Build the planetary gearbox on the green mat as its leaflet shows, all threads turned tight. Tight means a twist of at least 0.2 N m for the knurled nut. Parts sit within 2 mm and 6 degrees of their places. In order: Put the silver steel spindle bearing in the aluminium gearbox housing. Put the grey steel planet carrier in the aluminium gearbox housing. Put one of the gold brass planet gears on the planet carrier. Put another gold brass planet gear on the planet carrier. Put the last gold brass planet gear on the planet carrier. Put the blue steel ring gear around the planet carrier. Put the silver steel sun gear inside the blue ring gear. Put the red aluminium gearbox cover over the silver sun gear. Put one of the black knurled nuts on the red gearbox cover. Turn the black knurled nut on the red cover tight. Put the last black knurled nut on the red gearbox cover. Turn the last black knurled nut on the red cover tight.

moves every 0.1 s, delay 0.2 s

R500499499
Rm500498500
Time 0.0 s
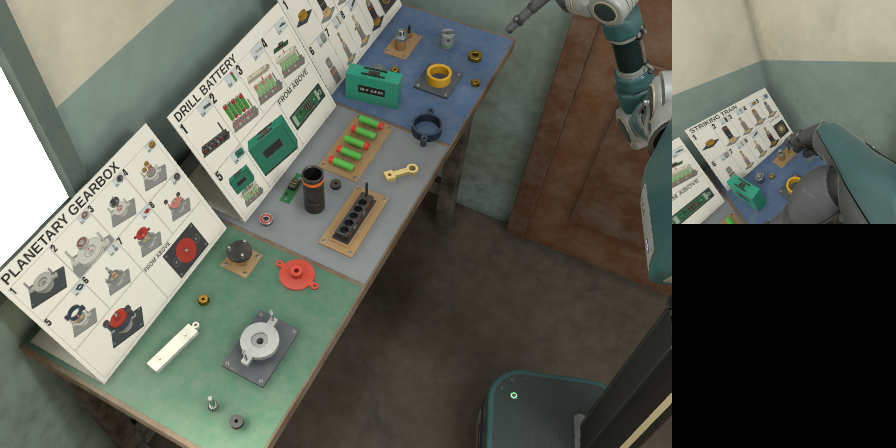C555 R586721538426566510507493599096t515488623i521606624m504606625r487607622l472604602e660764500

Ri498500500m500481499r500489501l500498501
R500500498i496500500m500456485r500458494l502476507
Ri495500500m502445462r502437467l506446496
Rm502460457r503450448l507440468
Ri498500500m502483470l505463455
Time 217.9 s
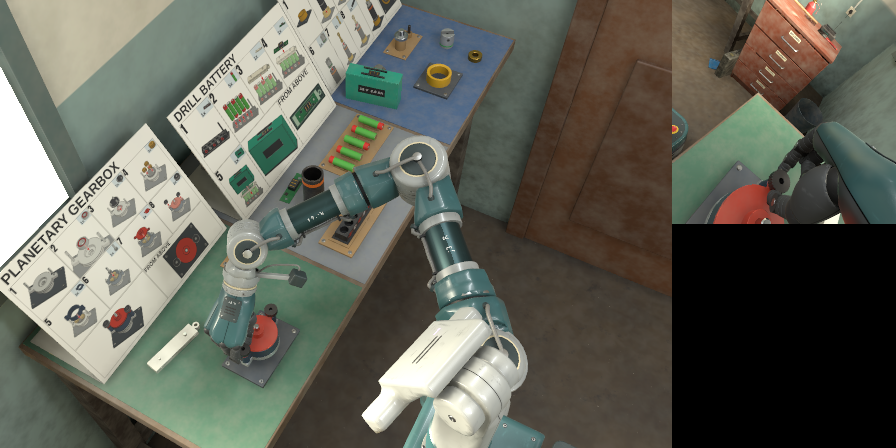C555 R455798389501600500456501410011t516529624i515564625m506545562r490543556l478542551e536727435

R501500498500527501500i502484495
R501499498500513500500t502514496i501487496
Rt503513497i501489497l501500499
Rt503514496i501487496
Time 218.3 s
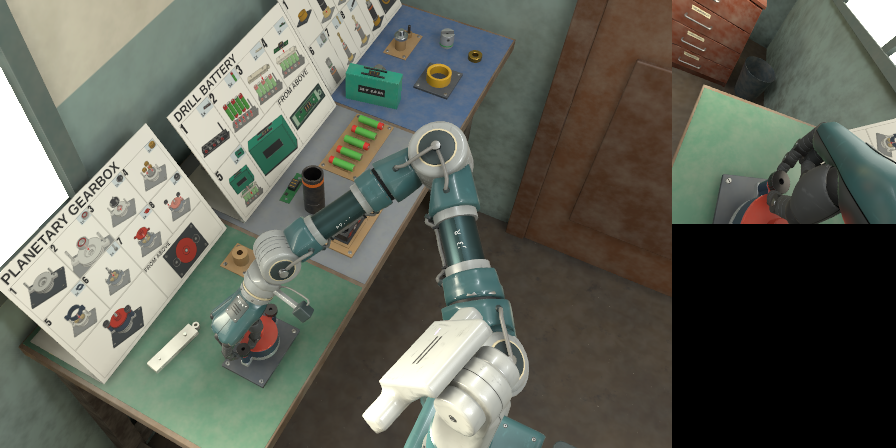C555 R455798389500600499419500441011t515529624i516564625m506545562r490543556l478542551e543717434

R501499498501500500500t503509498i501492498
Rt502507498i501493498
Rm500499501l500499501
hold
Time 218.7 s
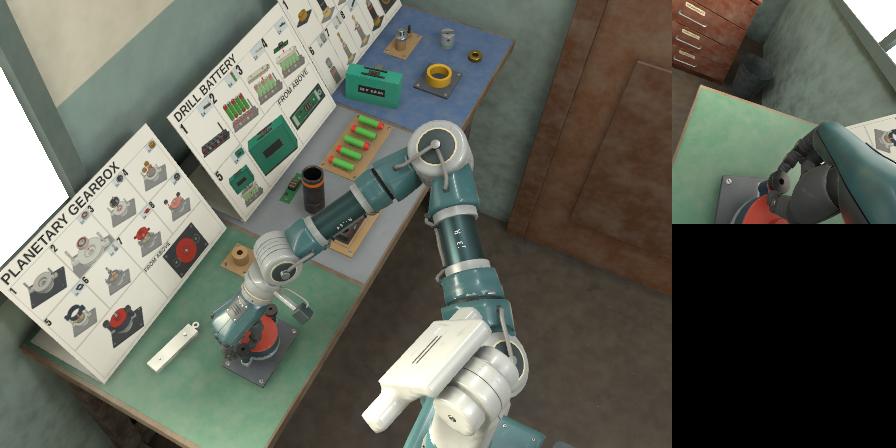C555 R455798389500600500419500442011t515528624i515564625m506545562r490543556l478542550e543715434

Rt501504499i500496499
Rt500500501i500500501m500501499l500501499
R501499498500499500500t500499500i500501500
Rt500499500i500501500
R500500499500497500500t500498499i500502499
R500500499501493500500t500497500i500503500
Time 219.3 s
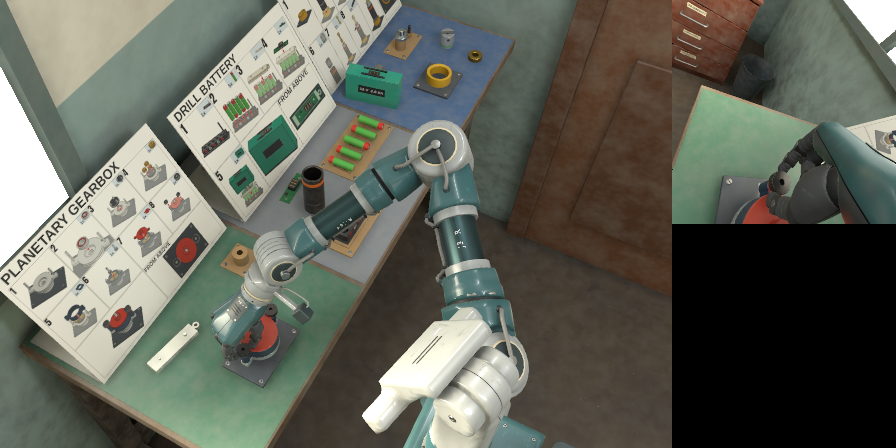C555 R456797389500600500419500441014t515527624i515566626m507546562r490543556l478542550e543715434

R500500499501483500500t500497500i500503500e499522506
R500500499500470500500i500503500m500499504r500499502l500500501e496539509
R501500500500459500500m500499506r500498506l501498503
R501500499500452500500m500500506r500499504l501498505
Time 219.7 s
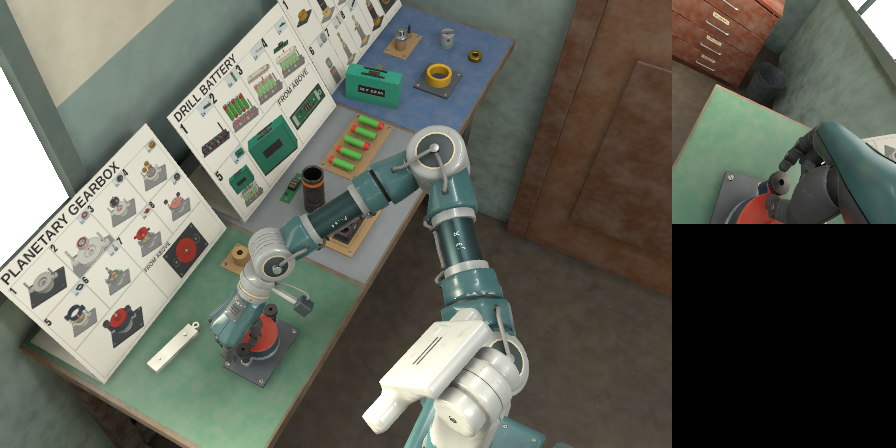C555 R455798389500600501432501427018t515524624i515569626m507546562r490543556l478542550e542720435

R499499498501448500500m500500506r500497504l501498506
R499500498501447500500m500499505r500498503
R500500498500447500500m500499504r500499503l500499504
R501500498500447500500m500499503r500500502l500500502
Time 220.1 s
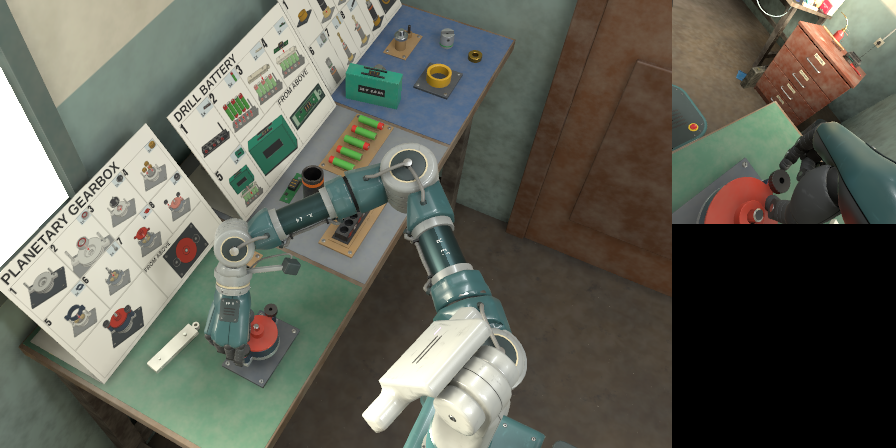C555 R455797389500600500496500400019t515523624i515571625m507544570r490540562l479540556e531731435

R501499498501447500500r500500502e458496479
R500499498502447500500r500500502l500500501
R500499499502447500500
R500500499502447500500r500501501
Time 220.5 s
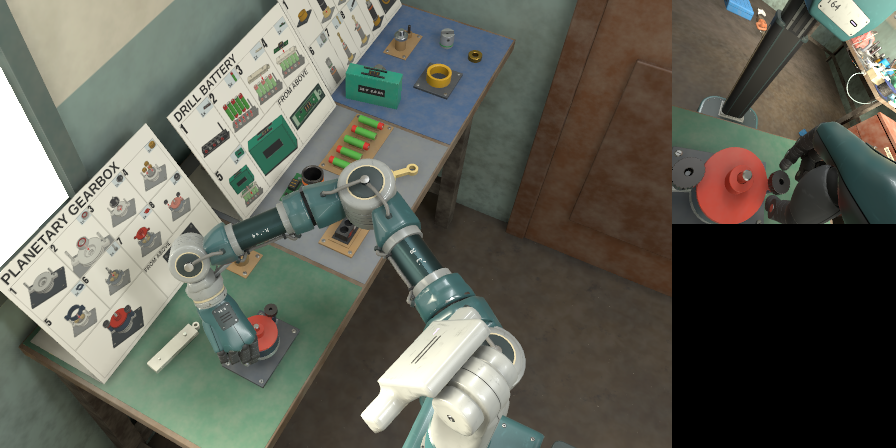C555 R456797389499600499568499427018t515523624i515571625m507543574r490540565l478540559e514732428

R500500499502447500500
R500499499503446500500
R500499499503446501500
R501499499502447501500
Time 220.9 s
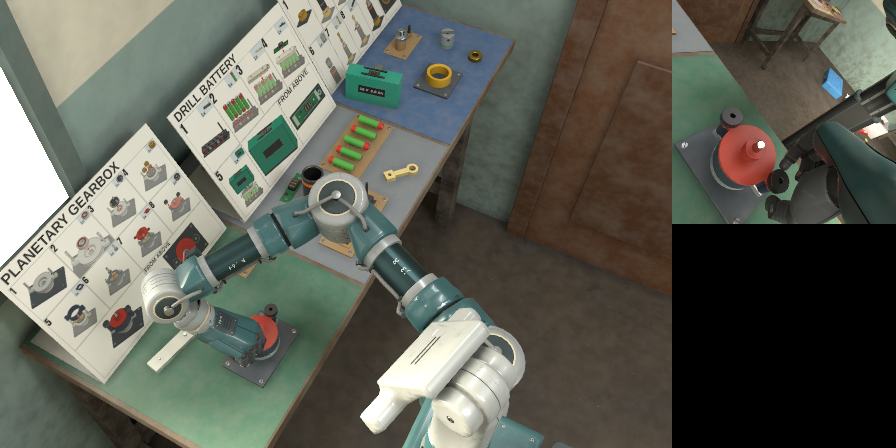C555 R455797389500600498600500496018t515523624i515571625m507543574r490540566l478539560e502731420

R501500500501447500500
R500500499501447500500e503488500
R500500499501447500500
R500499499501447501500
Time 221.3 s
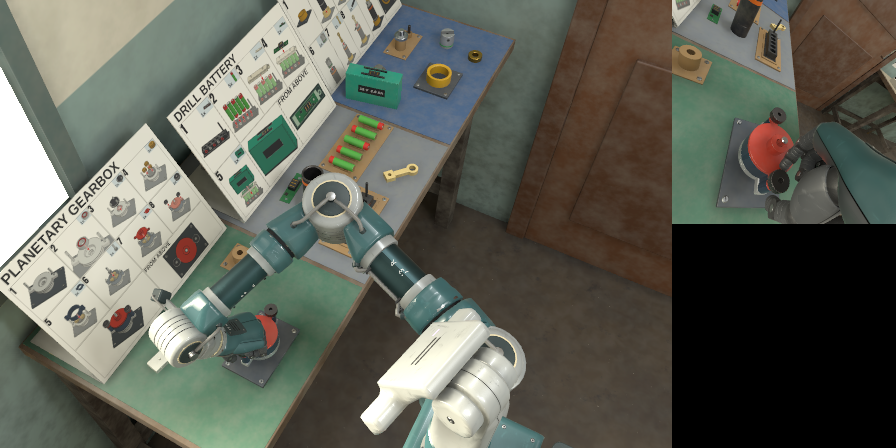C555 R456797389500600499573500569018t515523624i515571625m507543574r490540566l478539560e499728417

R501499499501448501500
R501499498501448500500e525488514
R501500498501448500500
R500499499500447500500
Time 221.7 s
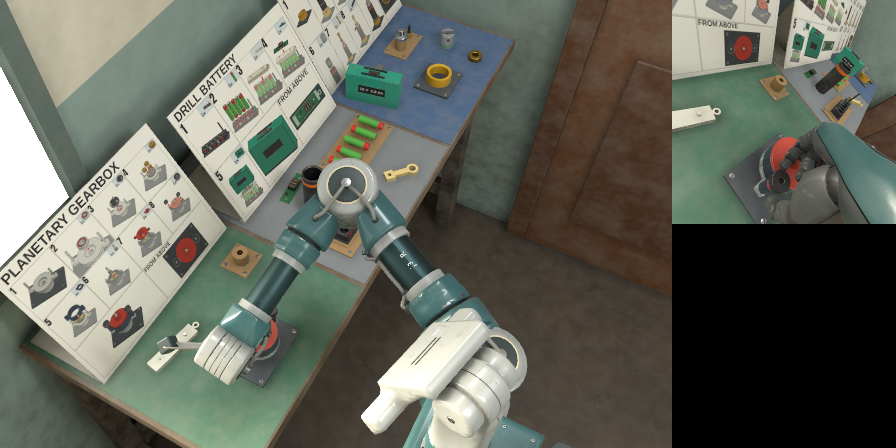C555 R455797389500600500503500600018t515523624i515571625m507543574r490540566l478539560e505723421

R500499499500447500500
R501499499500447501500e552500521
R501500499500448501500
R500499499500450501500
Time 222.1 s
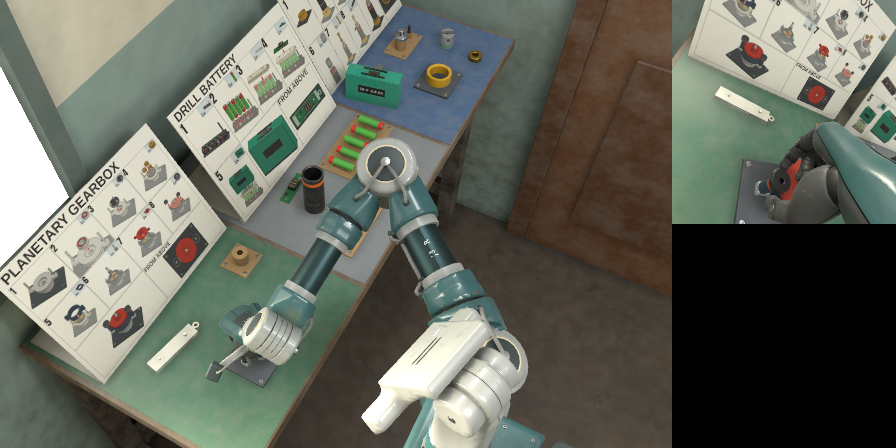C555 R455797389501600500431501572018t515523624i515571625m507543574r490540566l478539560e521720429

R500500499500452500500
R500499499500458500500
R500499499499465501500e520497502
R499499499499468501500
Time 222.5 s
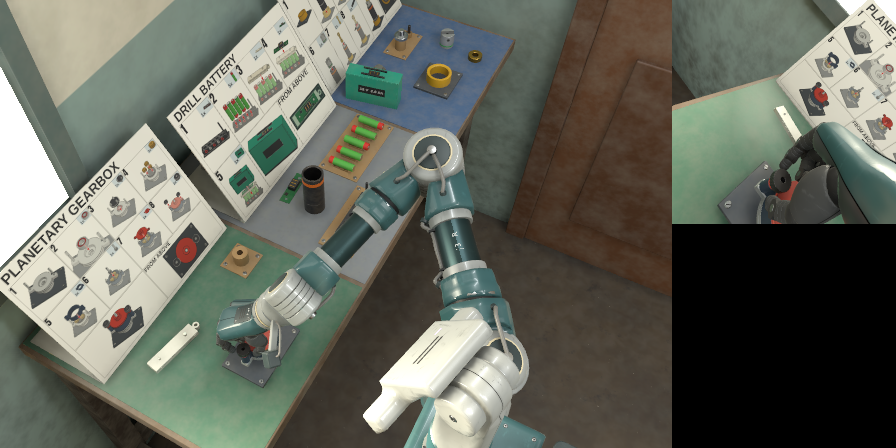C555 R456798389501600501400501507018t515523624i515571625m507543574r490540566l478539560e541722435

R499499500500477501500
R499499500500489501500
hold
hold
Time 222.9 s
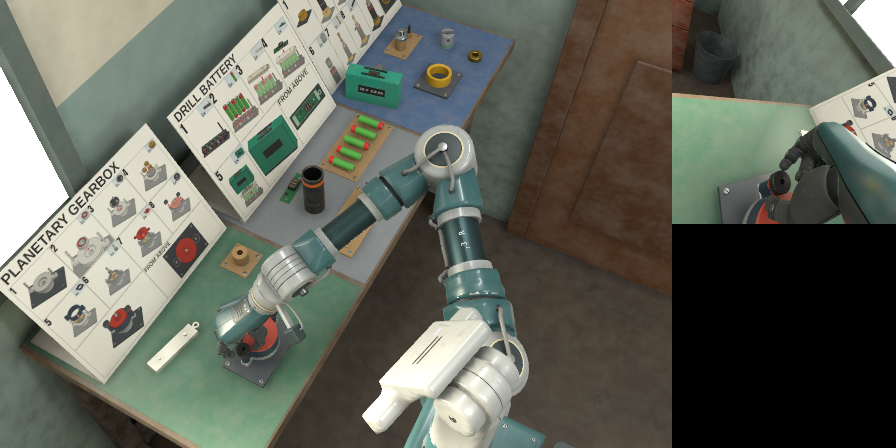C555 R455797389500600501405500468018t515523624i515571625m507543574r490540566l478539560e546720436

hold
Rt500504500i500495500
R500500498500501499500e501506502
Rt500504500i500495500
R501500499500501500500t500503500i500495500
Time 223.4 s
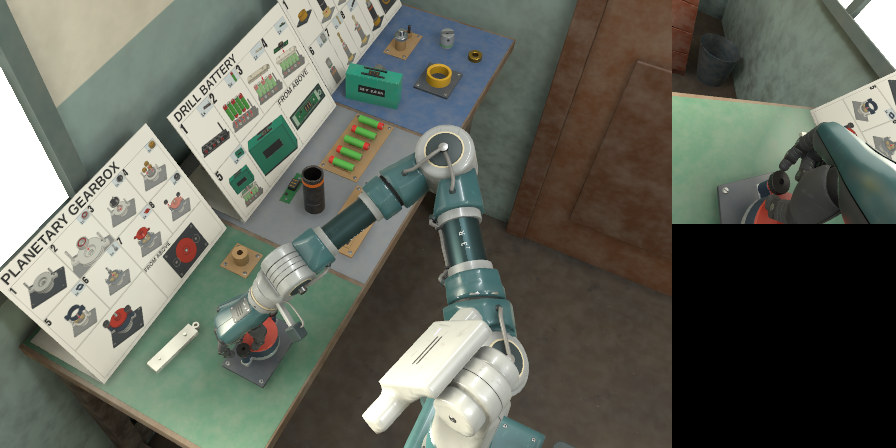C555 R455797389500600500406500467015t515525624i515568625m507543574r490540566l478539560e546720436

R501499499500502501500t500499500i500495500
R500499499500504500500t500502500i500497499
R500500499500507500500t501509498i502491497m500500498r500500498l501500498
R501500499500511500500t501515496i502485495m500500497r500500497e501506501
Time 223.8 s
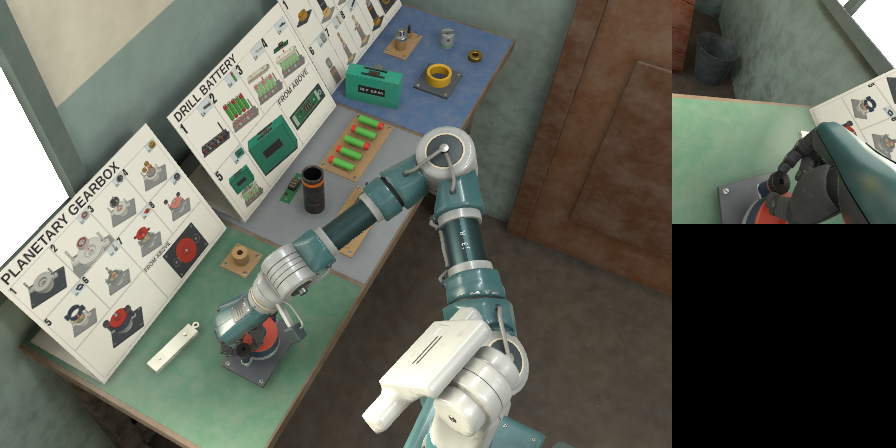C555 R455797389500600500405500470013t515526624i515565626m507543574r490540566l478539560e546722436

R502500498500523500500t501517495i502484494m500500497l501500497e499517503
R501500499500534500500t502516495i502483494m500500497r500500497
R501500499500542500500t502515496m500500497r500500497l501500498
R501499499500548500500i503483495m500500497r500500497l500500498
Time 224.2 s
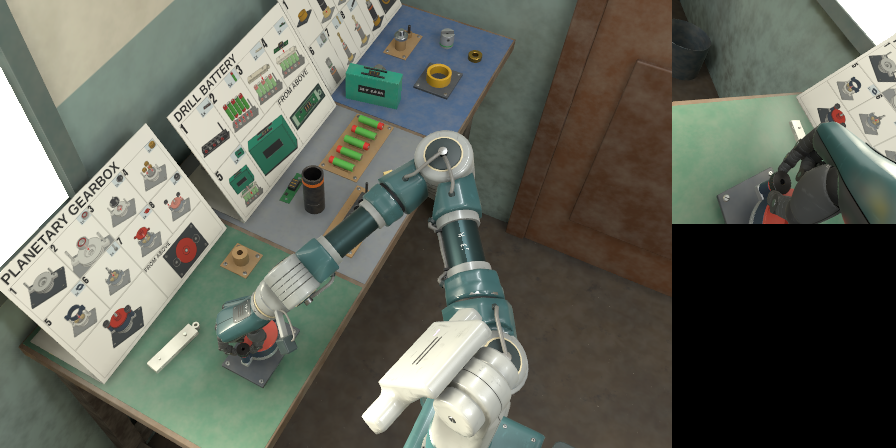C555 R456798389500600500400500495010t514529624i515564625m507543571r490540563l479539557e546725437

R500500498500552500500m500500497r500500497l500500498
R501500498500553499500
R501500498500553499500m500500497r500501497l500501498
R501500498500553499500
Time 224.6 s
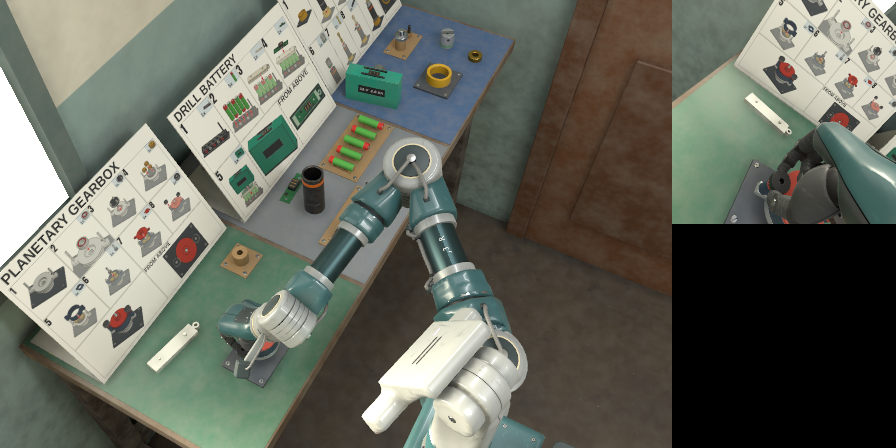C555 R455797389499600499421500562010t515529624i516564625m507543567r491540560l479539554e532727435

R501500498500553499500e455495476
R501500497500552498500i502483494m500501498r499501498l500501498e459476470
R501500497500552499500t501513497i501485496e465467467
R501499498500553500500t502514496i502484495r499501499
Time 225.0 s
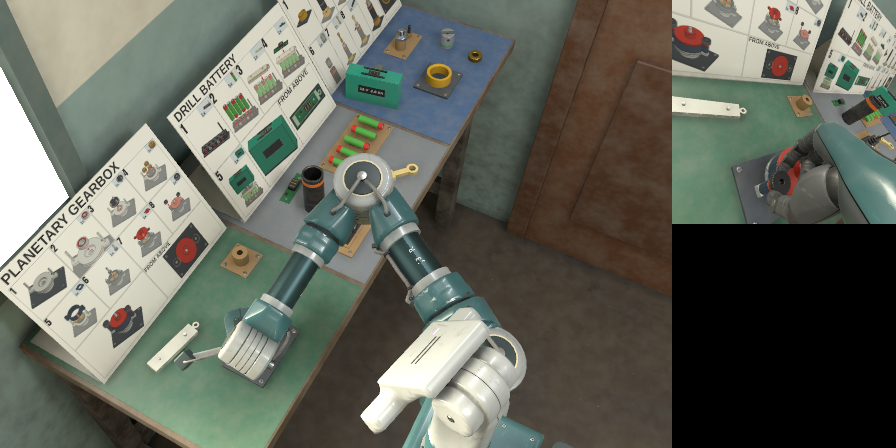C555 R455797389499600499488501599010t515529624i516564625m507543565r491541557l479540553e512726426

R501499498499553500500t502515495i503483494m500501499r500502499
R501500498499553499500t501515496i503482494
R501500498499553499500
R500500497499552500500
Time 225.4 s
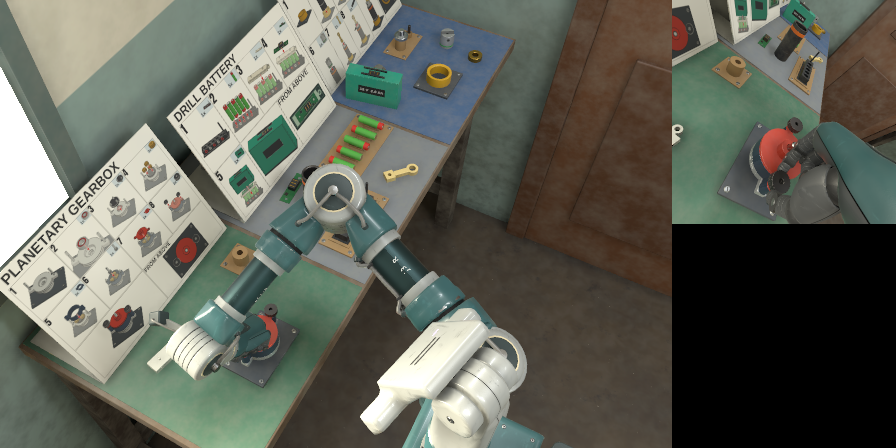C555 R455797389499600500562500579011t516529624i516564625m507545563r490543556l478541551e501720416

R500499497499552500500
R500499498500552500500
R500500498500552500500e512507511
R500499498500553501500
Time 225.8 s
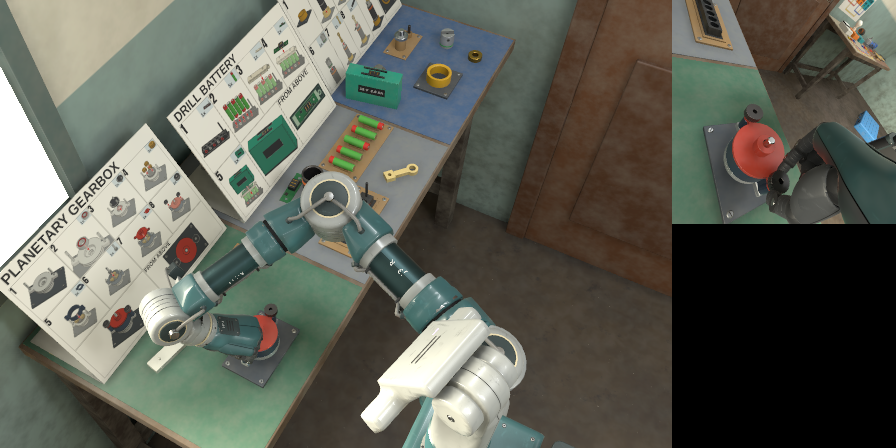C555 R456797389500600500599500512011t516529624i515564625m507545562r490543555l478541551e499726417

R500499499499553501500
R500500499499552501500
R500499499499552500500e533500520
R500499499499552500500
